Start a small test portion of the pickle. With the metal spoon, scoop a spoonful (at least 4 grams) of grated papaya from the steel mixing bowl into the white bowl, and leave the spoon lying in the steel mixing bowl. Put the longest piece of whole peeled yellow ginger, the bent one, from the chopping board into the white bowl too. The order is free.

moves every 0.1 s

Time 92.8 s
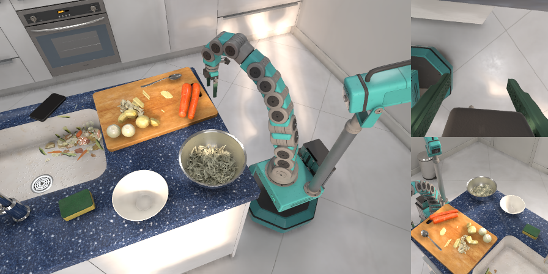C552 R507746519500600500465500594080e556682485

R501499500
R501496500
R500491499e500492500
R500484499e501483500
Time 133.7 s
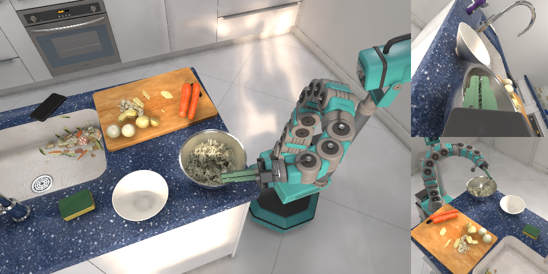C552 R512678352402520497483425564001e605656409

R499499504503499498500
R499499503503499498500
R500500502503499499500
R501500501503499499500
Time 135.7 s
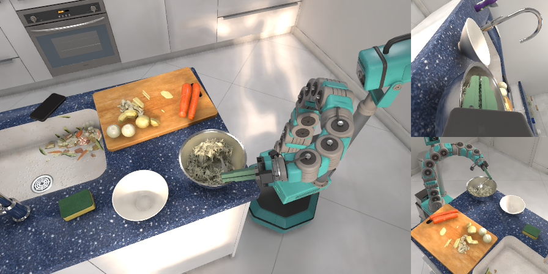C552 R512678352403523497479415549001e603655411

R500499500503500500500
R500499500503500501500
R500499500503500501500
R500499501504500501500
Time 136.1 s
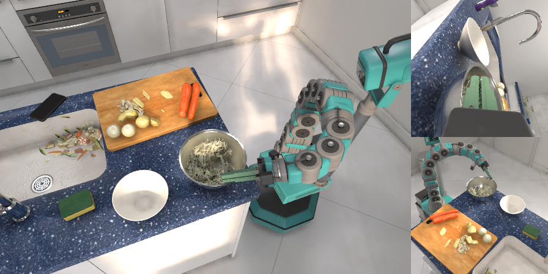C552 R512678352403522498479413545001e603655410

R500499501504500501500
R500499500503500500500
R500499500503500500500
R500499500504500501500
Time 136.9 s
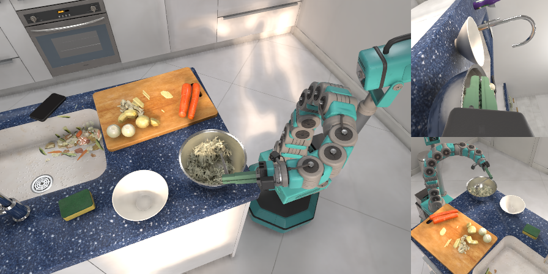C552 R512678351402518502484407534001e605656406

R499500498507501504500
R500501496509501505500
R500501496512501506500
R500500496514501506500
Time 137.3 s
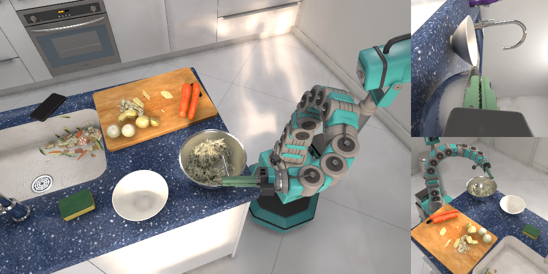C552 R512678349401509505492402519001e606659401

R500501496517500506500
R501502496519500505500
R501501497519500504500
R501501498517500503500
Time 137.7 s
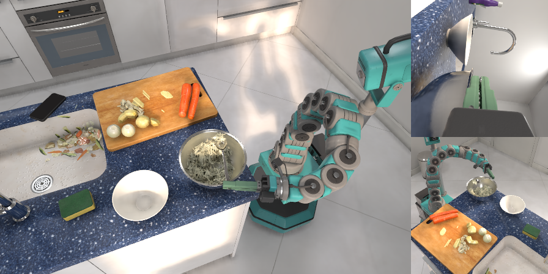C552 R513679347400500507499400491001e609663395

R500501500512500502500
R500501500508500501500e498502497
hold
R500500501501500500500
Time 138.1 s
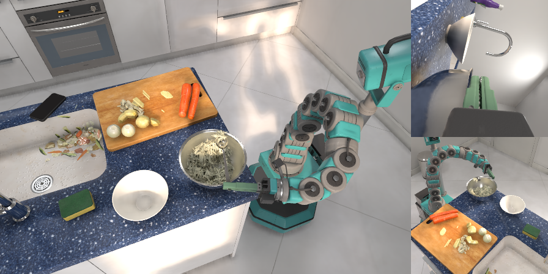C552 R513680347400498507501402481001e609664395

hold
R499500501
hold
hold
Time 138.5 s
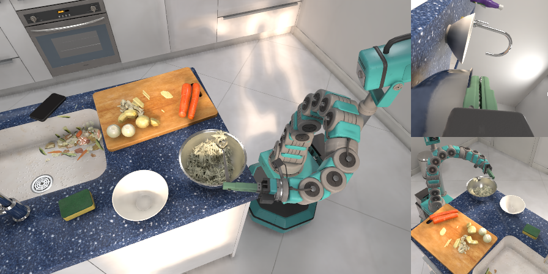C552 R513680347400498507501402481001e609664394

hold
hold
hold
hold
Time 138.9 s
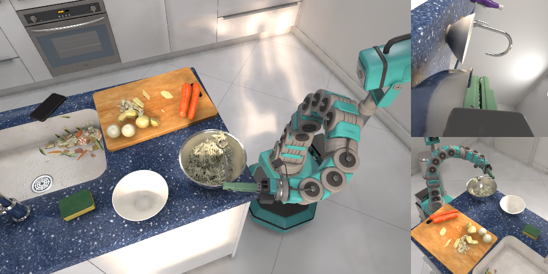C552 R513680347400498507501402481001e609664394

hold
hold
hold
hold
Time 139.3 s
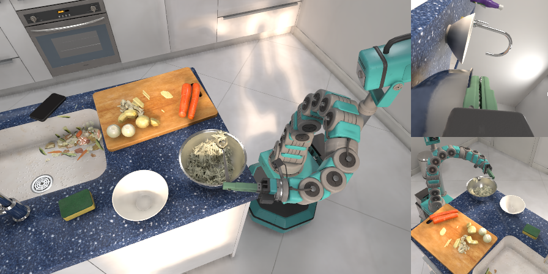C552 R513680347400498507501402481001e609664394

hold
hold
hold
hold
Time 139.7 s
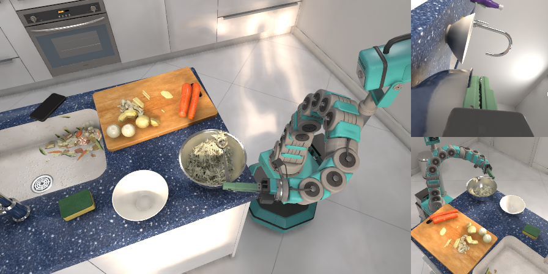C552 R513680347400498507501402481001e609664394

hold
hold
hold
hold
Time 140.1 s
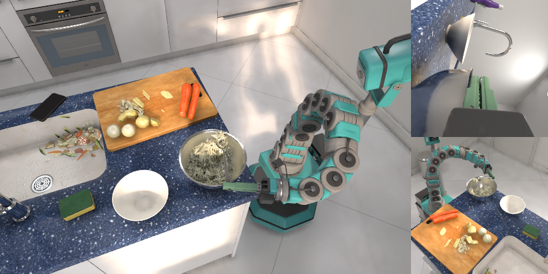C552 R513680347400498507501402481001e609664394

hold
hold
hold
hold
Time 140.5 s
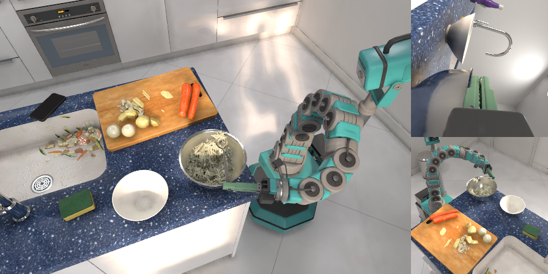C552 R513680347400498507501402481001e609664394

hold
hold
hold
hold
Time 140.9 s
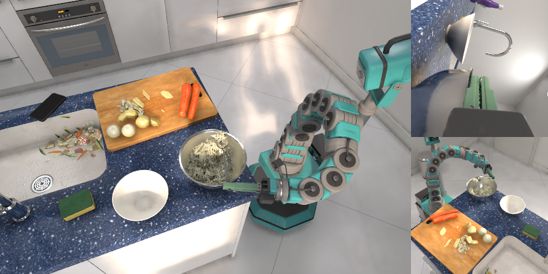C552 R513680347400498507501402481001e609664394

hold
hold
hold
hold
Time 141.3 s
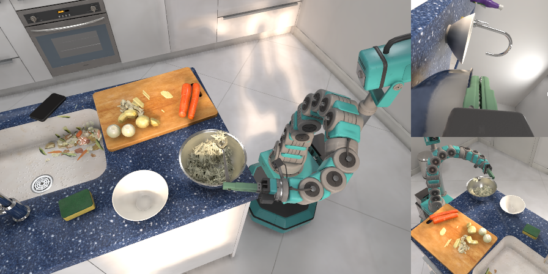C552 R513680347400498507501402481001e609664394

hold
hold
hold
hold
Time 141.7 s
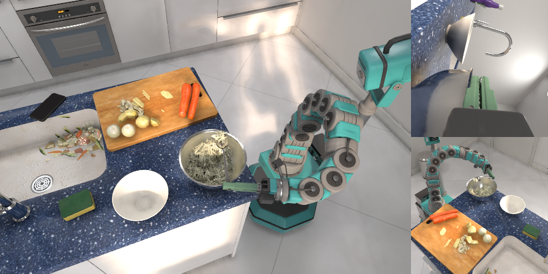C552 R513680347400498507501402481001e609664394

hold
hold
hold
hold
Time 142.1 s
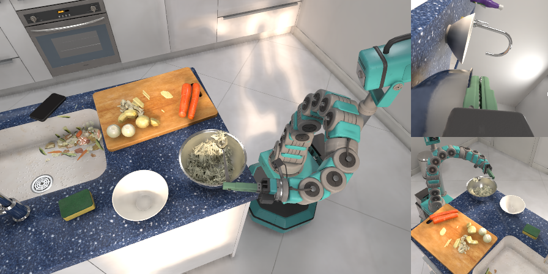C552 R513680347400498507501402481001e609664394

hold
hold
hold
hold
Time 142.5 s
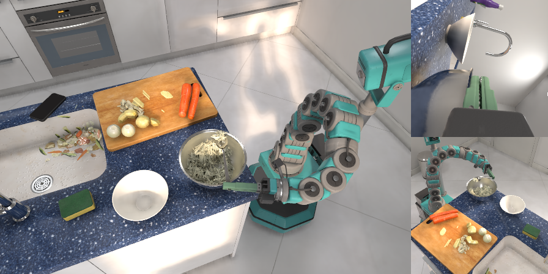C552 R513680347400498507501402481001e609664394

hold
hold
hold
hold
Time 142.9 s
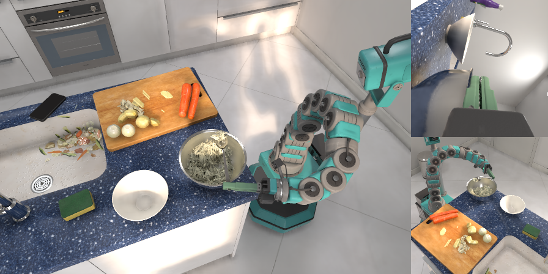C552 R513680347400498507501402481001e609664394

R496497498
R490494494500498500500
R481490489500496500500
R474485485500495500500
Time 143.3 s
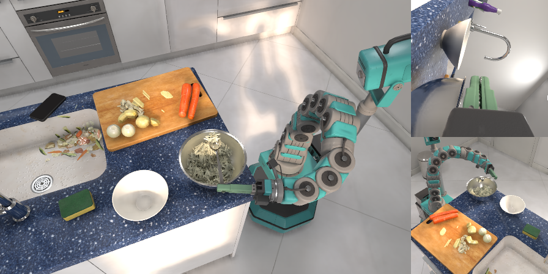C552 R507677343400498503501402481001e606663393

R468480480499493500500
R464478476499491500500
R461479476499491501500e467497495
R461480475499490501500
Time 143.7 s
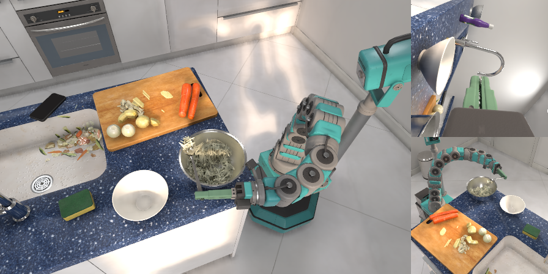C552 R491668332400499493502402483001e593662391

R462485473499489501500
R462490472499489501500
R464497470498488501500
R467499472494487500500
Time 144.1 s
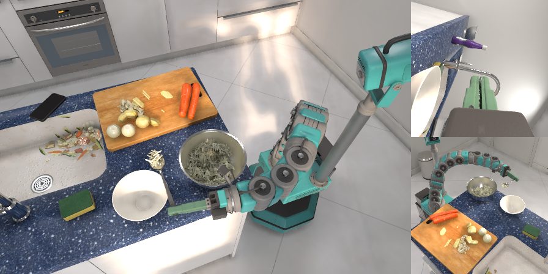C552 R474666319403500477504401486001e579663387

R474499478486489497500
R482498484478492495500
R492492492469495492500e487502501
R497487502461497488500
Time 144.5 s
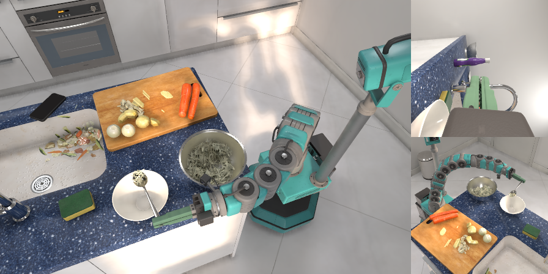C552 R467665313405500468492403524001e570665385

R497482514455498486500
R495478524454499486500
R492478535453499485500
R488481543453499484500e493489536
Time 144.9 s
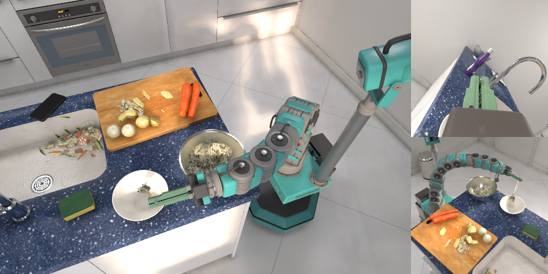C552 R464657325405499467473445579001e569661394

R484486552453499484500e490490544
R483490558453500484500e490491548
R482495557457500485500
R485494550463499487500
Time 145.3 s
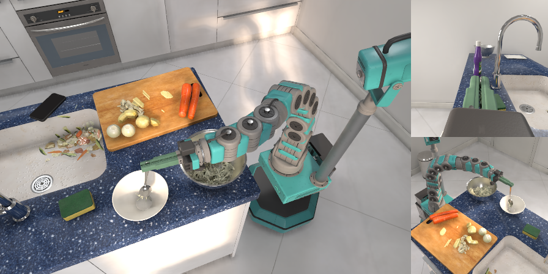C552 R457653349405498468468513594001e565657414

R489497537473499490500
R493499524483500494500
R497499512492500497500
hold
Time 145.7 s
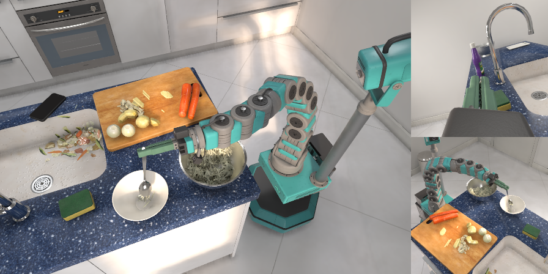C552 R454653357406499467469536588001e562657424

hold
hold
hold
R501499501
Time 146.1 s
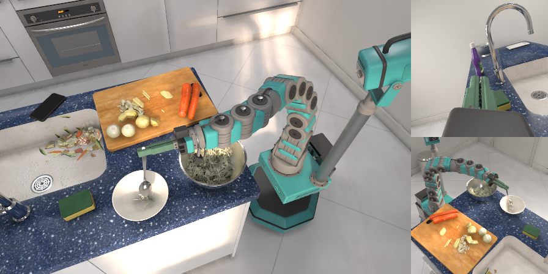C552 R454653357406499467469536588001e562657424

R502499496504501501500
R504499490509501503500
R508499478518500507500
R512499467527500510500
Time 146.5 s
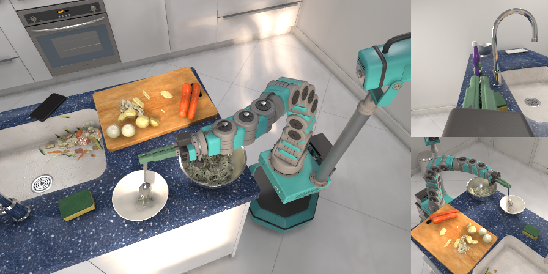C552 R456653350405499468468515594001e564656419

R515500456535500512500
R517499450540500514500
R519498452542501515500e506507459
R523500457543502514500
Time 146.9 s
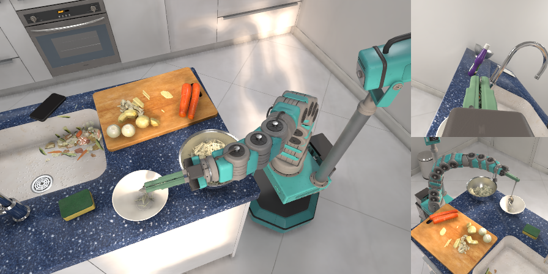C552 R464653328405500468472453583001e567658402

R529502469542503511500
R537503483541506508500
R544506500537509504500
R549509513530511501500
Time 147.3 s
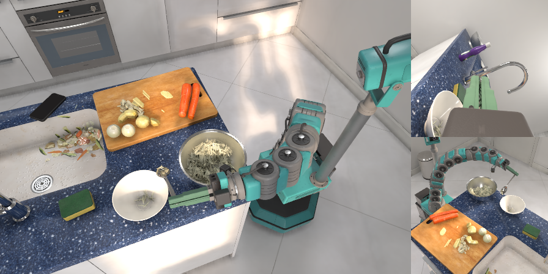C552 R481656323402507479484412545001e578658391

R551512524520512499500
R551515529511513498500e539498500
R545516531503514498500e533500502
R538515528498512498500e528501501
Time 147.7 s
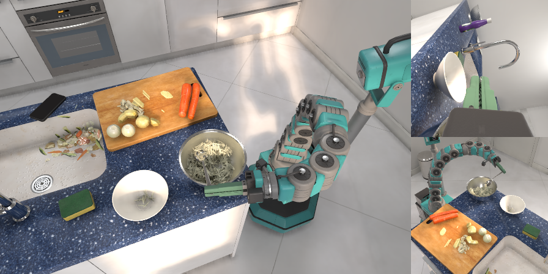C552 R502663334401510497490407535001e594657392

R526511522497509498500
R516506515497506498500
R507503508498504499500
R502500504
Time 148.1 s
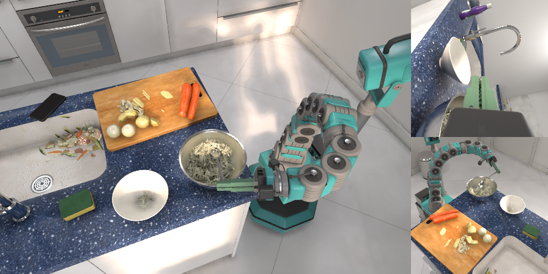C552 R508666339401511503491408538001e601657393

hold
hold
hold
hold
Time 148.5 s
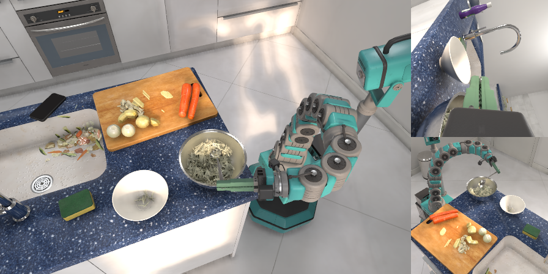C552 R508666339401511504491408538001e601657393

hold
hold
hold
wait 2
R500499501
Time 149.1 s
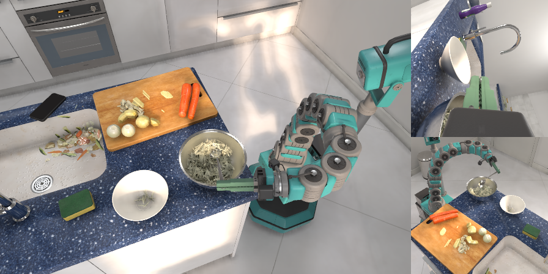C552 R508666339401511504491408538001e601657393

hold
hold
hold
hold
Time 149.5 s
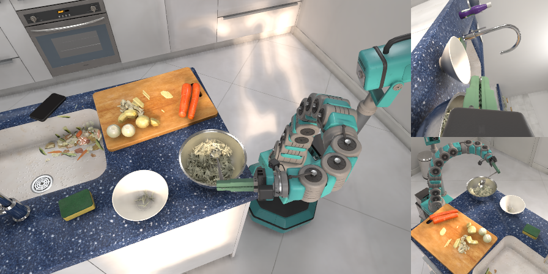C552 R508666339401511504491408538001e601657393

hold
hold
hold
hold
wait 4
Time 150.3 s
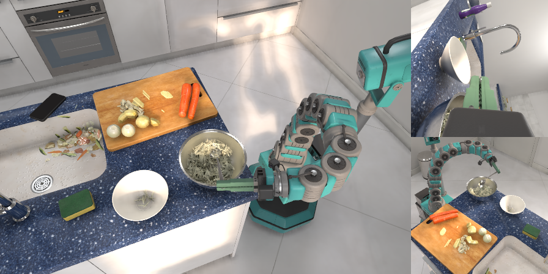C552 R508666339401511504491408539001e601657393

hold
hold
hold
hold
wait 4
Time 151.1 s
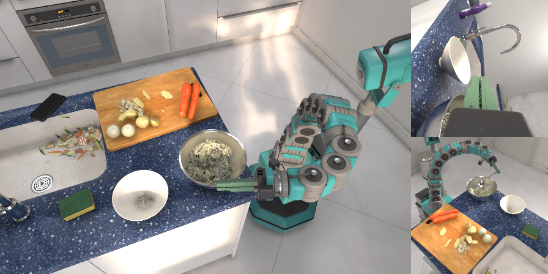C552 R508666339401511504491408539001e601657393

hold
hold
hold
hold
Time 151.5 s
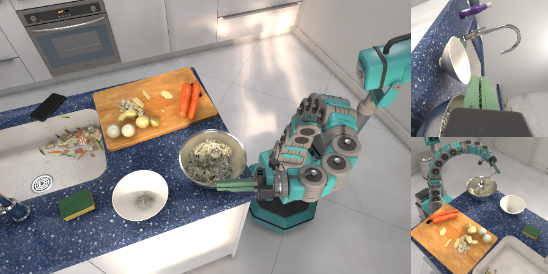C552 R508666339401511504491408538001e601657393

hold
hold
hold
hold
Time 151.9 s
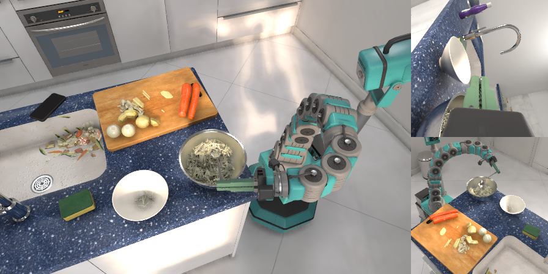C552 R508666339401511504491408539001e601657393

hold
hold
hold
hold
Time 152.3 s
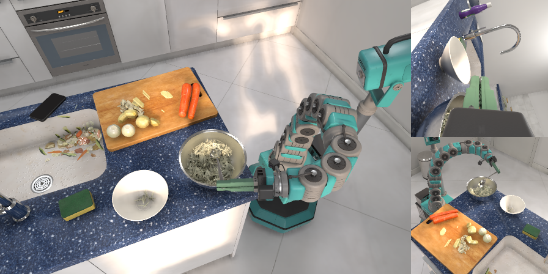C552 R508666339401511504491408539001e601657393

hold
hold
hold
hold
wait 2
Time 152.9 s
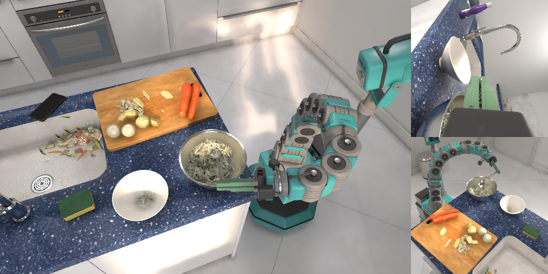C552 R508666339401511504491408538001e601657393

hold
hold
hold
hold
hold
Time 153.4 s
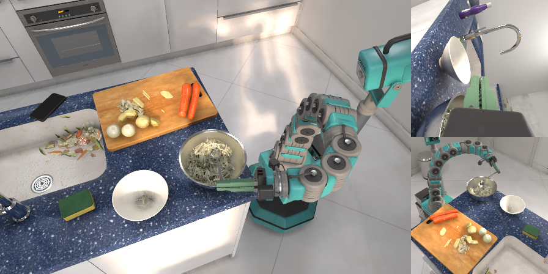C552 R508666339401511504491408539001e601657393

hold
hold
hold
hold
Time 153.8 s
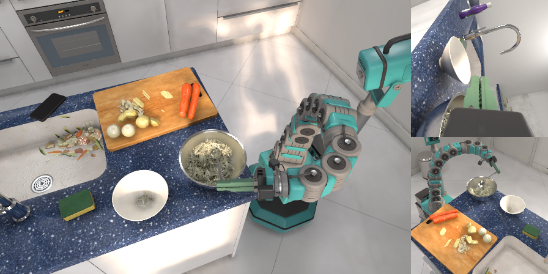C552 R508666339401511504491408538001e601657393

hold
hold
hold
hold
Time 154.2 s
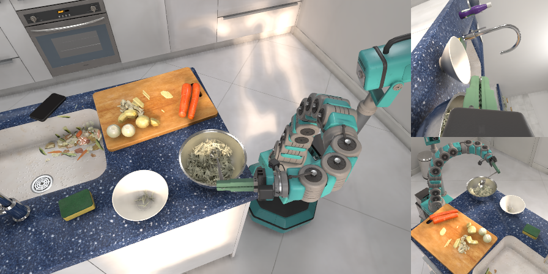C552 R508666339401511504491408539001e601657393

hold
hold
hold
hold
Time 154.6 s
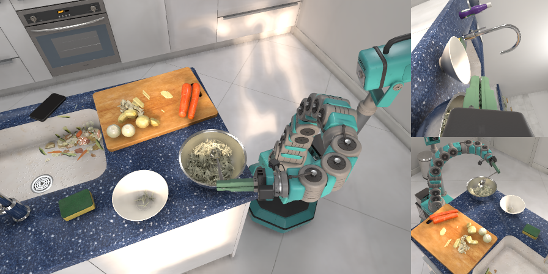C552 R508666339401511504491408538001e601657393

hold
hold
hold
hold
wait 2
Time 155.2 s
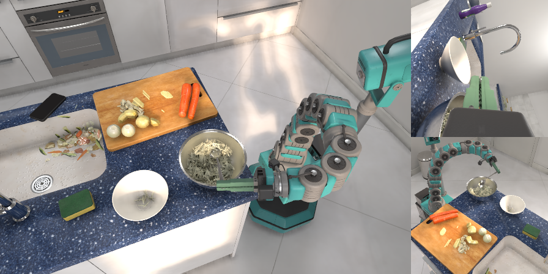C552 R508666339401511504491408538001e601657393

hold
hold
hold
hold
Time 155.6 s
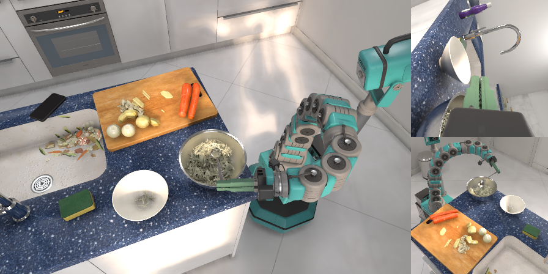C552 R508666339401511504491408539001e601657393

hold
hold
hold
hold
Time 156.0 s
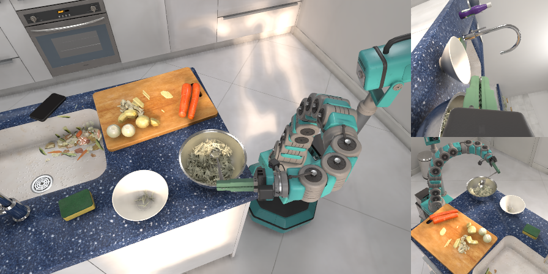C552 R508666339401511504491408539001e601657393

hold
hold
hold
hold
